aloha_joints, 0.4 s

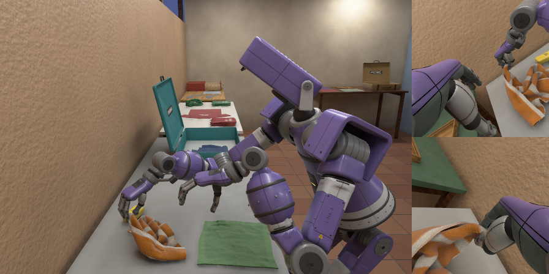R joints 74 13 -30 77 31 -62 -3, 686 -67 127, 22 5 -97, 85 48 22, 0, tips 15 45 121, 19 60 126, 4 56 124, -13 53 122. L joints 55 23 -22 143 18 -100 27, 470 96 242, 33 -9 -94, -91 24 -34, 80, tips 15 1 125, 21 -94 126, 4 -94 125, -12 -95 122. Torso joints 406. Base. Camera 583 890 683, -17 -95 -28, -98 18 -2
[0.960, 0.394, -0.388, 2.490, 0.313, -1.743, 0.470, 0.83, 0.015, 0.001, 0.125, 0.021, -0.094, 0.126, 0.004, -0.094, 0.125, -0.012, -0.095, 0.122, 1.284, 0.232, -0.516, 1.344, 0.542, -1.081, -0.058, 0.00, 0.015, 0.045, 0.121, 0.019, 0.060, 0.126, 0.004, 0.056, 0.124, -0.013, 0.053, 0.122, 0.406, 0.000, 0.000, 0.000]

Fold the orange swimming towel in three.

[0.960, 0.394, -0.389, 2.490, 0.312, -1.743, 0.470, 0.83, 0.015, 0.001, 0.125, 0.021, -0.095, 0.126, 0.004, -0.095, 0.125, -0.012, -0.095, 0.122, 1.269, 0.263, -0.490, 1.526, 0.493, -1.168, 0.029, 0.00, 0.019, 0.069, 0.109, 0.020, 0.038, 0.116, 0.005, 0.049, 0.120, -0.013, 0.054, 0.122, 0.406, 0.000, 0.000, 0.000]
